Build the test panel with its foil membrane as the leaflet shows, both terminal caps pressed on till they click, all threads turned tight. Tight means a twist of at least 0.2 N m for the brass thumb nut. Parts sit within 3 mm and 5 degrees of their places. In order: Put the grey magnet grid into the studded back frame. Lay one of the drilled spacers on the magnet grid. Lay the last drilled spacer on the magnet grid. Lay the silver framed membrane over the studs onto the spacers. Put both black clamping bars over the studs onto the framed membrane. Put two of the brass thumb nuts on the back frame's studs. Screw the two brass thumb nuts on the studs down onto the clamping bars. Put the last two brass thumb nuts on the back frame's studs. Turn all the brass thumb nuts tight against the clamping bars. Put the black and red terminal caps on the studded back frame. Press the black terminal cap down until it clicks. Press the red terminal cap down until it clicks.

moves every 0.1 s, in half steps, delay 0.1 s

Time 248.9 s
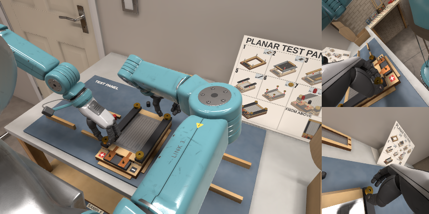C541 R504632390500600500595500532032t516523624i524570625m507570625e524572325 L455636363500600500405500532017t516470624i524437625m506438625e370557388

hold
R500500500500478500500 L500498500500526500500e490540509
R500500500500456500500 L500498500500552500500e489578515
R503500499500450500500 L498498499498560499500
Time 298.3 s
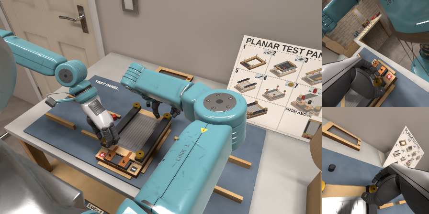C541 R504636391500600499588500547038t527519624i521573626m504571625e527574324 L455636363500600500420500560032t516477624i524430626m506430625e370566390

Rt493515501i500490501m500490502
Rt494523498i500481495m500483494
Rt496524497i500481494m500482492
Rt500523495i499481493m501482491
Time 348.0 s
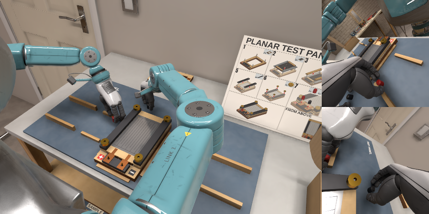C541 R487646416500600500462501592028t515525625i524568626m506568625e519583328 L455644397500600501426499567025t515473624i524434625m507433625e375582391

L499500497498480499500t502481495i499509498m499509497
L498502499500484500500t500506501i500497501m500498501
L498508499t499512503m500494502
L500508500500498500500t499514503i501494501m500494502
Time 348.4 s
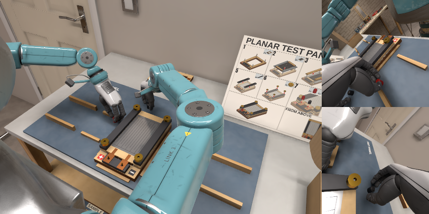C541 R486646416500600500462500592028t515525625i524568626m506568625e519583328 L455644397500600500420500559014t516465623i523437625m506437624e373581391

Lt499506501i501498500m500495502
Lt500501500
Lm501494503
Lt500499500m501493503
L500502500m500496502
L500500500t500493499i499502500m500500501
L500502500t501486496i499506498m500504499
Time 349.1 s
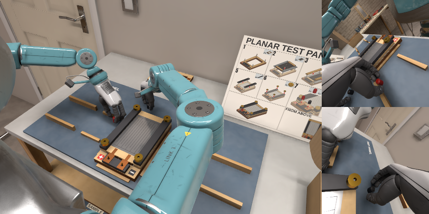C541 R486646416500600500462501592028t515525625i524568626m506568625e519583328 L455644397500600500419500559024t515473624i524433625m506436624e372581391

L500504500t502478493i498511497m500508497
L499506502t502482494i499510497m499509497
hold
Li499508498
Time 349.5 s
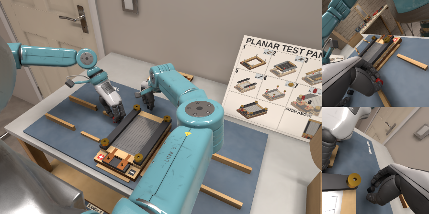C541 R487646416500600500462500592028t515525625i524568626m506568625e519583328 L455644397500600500419500559007t516461622i523439624m506440623e372581391

Lt501489496i499507498
Lt500492498i499505499m501505499
Rt500505500i500495500m500497500 Lt500496499i499503500m500503500
Rt500507500i500493500m500495500 L500504500t500498500i500501500m500501500
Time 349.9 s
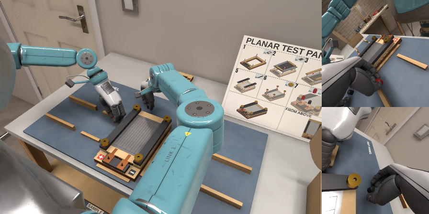C541 R487646416500600500462500592028t515525625i524568626m506568625e519583328 L455644397500600500419500559007t516462622i523439624m506440624e372581391

Ri500493500m500495500 Lt500500499i500500499m499499500
Rt500506500i500493500m500494500 Lt500500499i500499499m500498499
Rt500505500i500493500m500494500 Lt500501500i500498500m500498500
Rt500505500i500493500m500494500 L499502502t500501500m500498500
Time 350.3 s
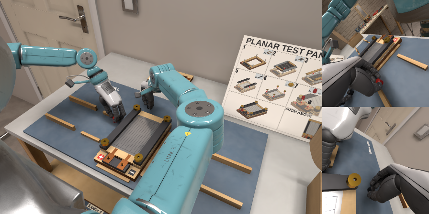C541 R487646416500600500462501592013t515533625i524560626m506562626e519583328 L455644397500600500419500559010t516463622i523438624m505439623e372581391

Rt500500499i499498499m500494500 Li500499500
Rm500494499 Lm500498501
Rt501507498i499494498m500499499 L500502500
Rt501513497i499492498m500499498 Li500501500m500498501
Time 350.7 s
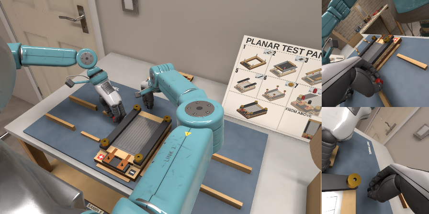C541 R487646416500600500462501592010t515532625i524557626m506556626e519583328 L455644397500600500419500559012t516464622i524437624m505438623e372581391

R500498500
R500488500m500497498 L500500500
R500474500t502510498 L500496500m500497501
R500454500e508468497 L500484500
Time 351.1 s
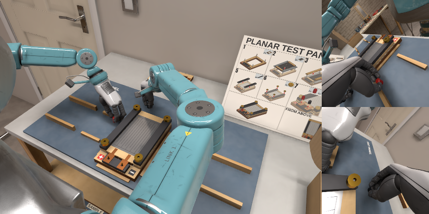C541 R487644416500600500462501592008t514535625i525557626m507558625e520582328 L455644397500600500419500559012t516464622i524437624m505438623e372581391

R499436497e511458496 L500470500m500500501
R498428490500498500500e515454491 L494452499500498500500m500502500
R495432476499494502500 L484438502500492500500
R489452447500490500500 L456434505500476500500
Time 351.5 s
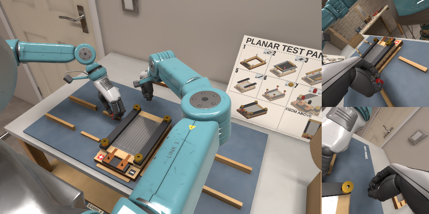C541 R486631415500600500461500592008t514534625i525557626m507558625e523573326 L454637397500600500419500558012t516464622i524437624m505437624e369577391

R482472418500486500500 L427436507500462500500e404456479
R477488394500482500500 L406436510500452500500
R474496381499478502500t503512496m499496498e566472440 L399436510498448499500
R473500374499478502500t503513496i498492497m499495498 L397436509498448499500
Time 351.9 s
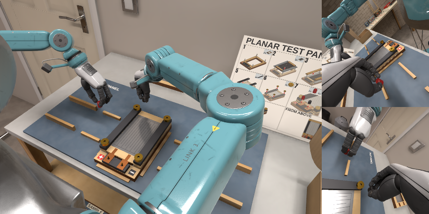C541 R482626397500600501451500587008t514534625i525557626m507558625e536566315 L438623399500600501406500533012t516464622i524437624m505437624e347569384

R473500374497478501500 L401438511500450500500
R473502374498478499500i498491497 L419448510499458502500
R473502374498478499500e539492447 L442464507499468502500
R474502377497478501500e534490449 L470482504499482502500
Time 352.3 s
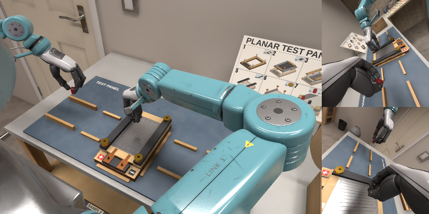C541 R477626371500600501438499579007t514535625i525557626m506557625e546564304 L420612401500600500400500500012t516464622i524437624m505438624e330568373

R474504381497478501500e527494455
R478510398497482501500e523502462
R482516422498486499500e518510475
R490526454498492499500e512514488
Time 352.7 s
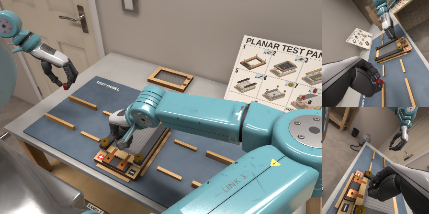C541 R472627348500600501428500569007t514535625i526556626m506557625e551564295 L417610401500600500400500495012t516464622i524437624m505438624e329568372

R496532480e504520500
R498530495e503516503
R499522497
R500512500
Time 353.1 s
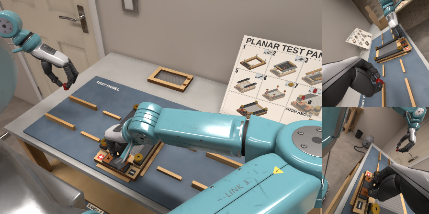C541 R471632344500600500426500568007t514535625i526556626m506557625e552567296 L417610401500600500400500495012t516464622i524437624m505438624e329568372

R500506500
hold
hold
hold
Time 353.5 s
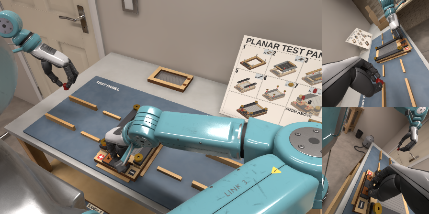C541 R471634344500600500426500568007t514535625i526556626m506557625e552567296 L417610401500600500400500495012t516464622i524437624m505438624e329568372

R499502502
R499506502
R500510500
R500510500
R500510500
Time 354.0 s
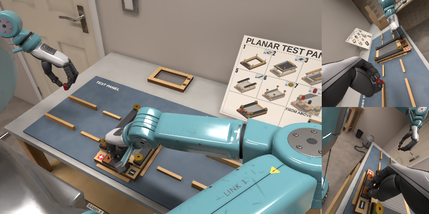C541 R471635344500600500426500568007t514535625i526556626m506557625e552569296 L417610401500600500400500495012t516464622i524437624m505438624e329568372

R500510500
R500510500
R500508500
hold
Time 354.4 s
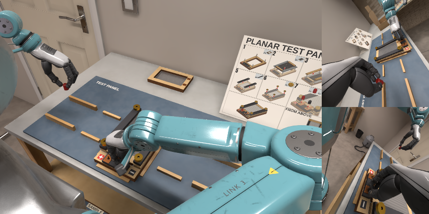C541 R471637344500600500426500568007t514535625i526556626m506557625e552570297 L417610401500600500400500495012t516464622i524437624m505438624e329568372

Rt504513496i497490497m500497499
Rt503510497i497492497m500498499
hold
hold
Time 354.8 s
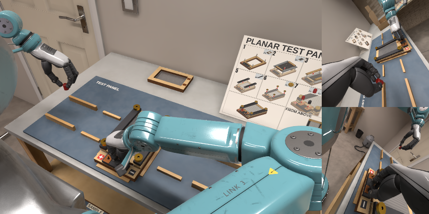C541 R471637344500600500426500568007t515535625i525556626m506557625e552570297 L417610401500600500400500495012t516464622i524437624m505438624e329568372

Rt502505499i499496499m500499500
Rt500501500i501500500m500500501
Rt500499500i500501500m500501500
Rt500499500i500501500m500502500
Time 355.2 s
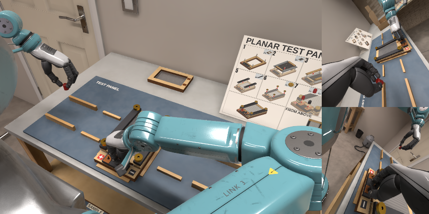C541 R471637344500600500426500568009t515533625i526558627m506558626e552570297 L417610401500600500400500495012t516464622i524437624m505438624e329568372

Rt500498500i500502500m500503500
Rt500497500i500503500m500503500
Rt500495499i499508499m500506499
Rt501497499i499506499m500504500
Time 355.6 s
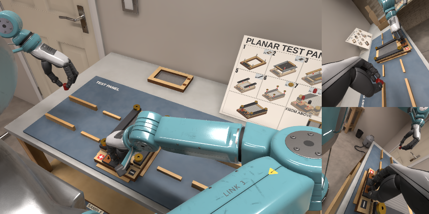C541 R471637344500600500426500568016t514530625i525561626m506562625e552570297 L417610401500600500400500495012t516464622i524437624m505438624e329568372

Rt501499499i499503499m500502500
Ri499500500
R500496500t500501500
R500488500
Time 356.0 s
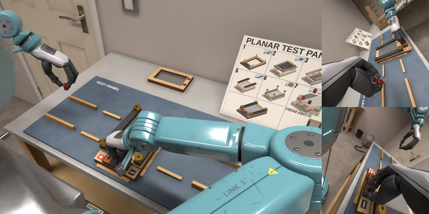C541 R471637344500600500426500568020t515529624i524564626m506564625e552570297 L417610401500600500400500495012t516464622i524437624m505438624e329568372

R499482502
R497478503
R493480506
R487486514
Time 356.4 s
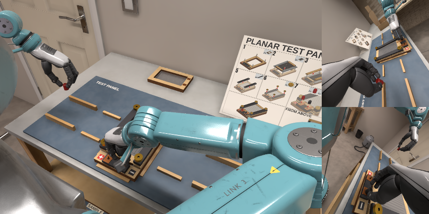C541 R470633344500600500426500568019t515530624i524564626m506564625e551567297 L417610401500600500400500495012t516464622i524437624m505438624e329568372

R485496515
R488504512
R495508506
R498508504
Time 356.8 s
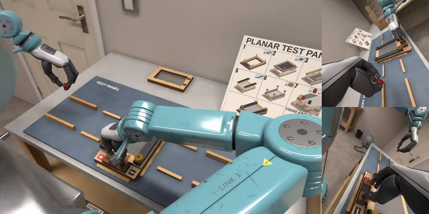C541 R468633347500600500426500568019t515530624i524564626m506564625e549568300 L417610401500600500400500495012t516464622i524437624m505438624e329568372

R500506500
hold
hold
hold
R500510500
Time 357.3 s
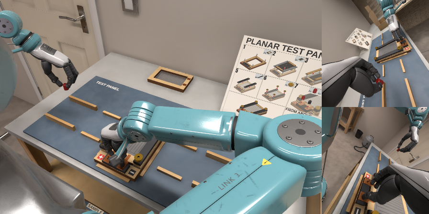C541 R468633347500600500426500568019t515530624i524564626m506564625e549568300 L417610401500600500400500495012t516464622i524437624m505438624e329568372

R500516500
R502520501
R502526501
R502530501
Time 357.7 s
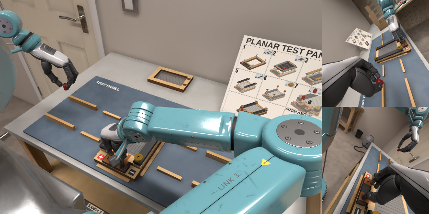C541 R468633347501600500426500568020t516529624i524564626m506564625e549568301 L417610401500600500400500495012t516464622i524437624m505438624e329568372

R503534499
Rt500503501
hold
R504524500t500503501e501512498
